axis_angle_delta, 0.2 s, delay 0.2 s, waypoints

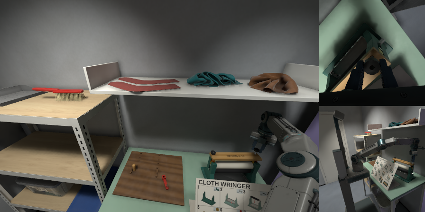R 623 -381 258, 0 0 -100, -60 -80 0, 27. Base. Camera 15 160 808, 90 10 -42, 11 -99 0

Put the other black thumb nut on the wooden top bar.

position: 0.0 0.0 -1.0; rotation: 0.38 -0.49 -0.79 0.3; gripper: 0.0
base: 0.0 0.0 0.0
